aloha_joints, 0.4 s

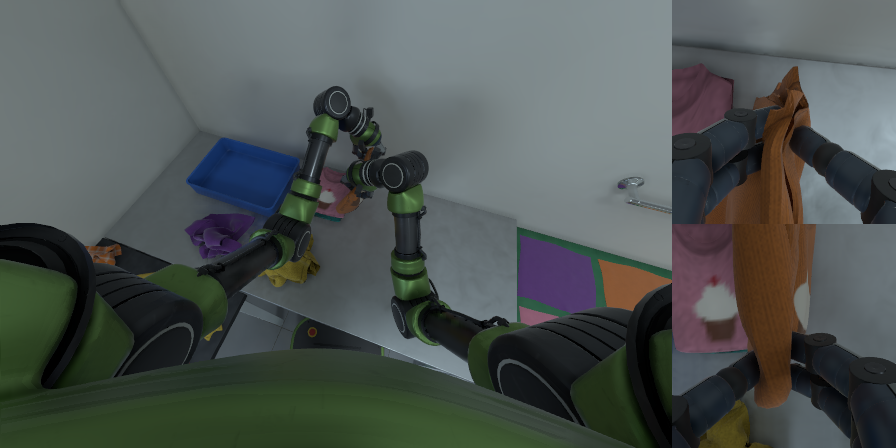R joints -19 12 129 29 -95 133, 518 -20 217, 33 5 -94, -25 -96 -14, 4, tips 0 -17 145, 12 3 147, -12 5 147. L joints -16 36 87 49 -97 104, 660 -53 217, 26 -24 -94, -27 -95 17, 3, tips 0 12 145, 12 -7 147, -12 -10 145. Torso joints 598. Base. Head 5 62. Camera 101 11 784, 46 4 -89, 9 -100 0
[-0.286, 0.634, 1.521, 0.860, -1.699, 1.811, 0.02, 0.000, 0.012, 0.145, 0.012, -0.007, 0.147, -0.012, -0.010, 0.145, -0.332, 0.201, 2.246, 0.509, -1.660, 2.323, 0.03, 0.000, -0.017, 0.145, 0.012, 0.003, 0.147, -0.012, 0.005, 0.147, 0.598, 0.000, 0.000, 0.000, 0.089, 1.083]

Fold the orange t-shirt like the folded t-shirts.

[-0.286, 0.634, 1.520, 0.859, -1.698, 1.811, 0.00, 0.000, -0.004, 0.137, 0.012, 0.008, 0.140, -0.012, 0.000, 0.141, -0.331, 0.200, 2.247, 0.511, -1.659, 2.322, 0.00, 0.000, 0.003, 0.137, 0.012, -0.012, 0.139, -0.012, -0.009, 0.140, 0.598, 0.007, 0.012, 0.011, 0.089, 1.083]
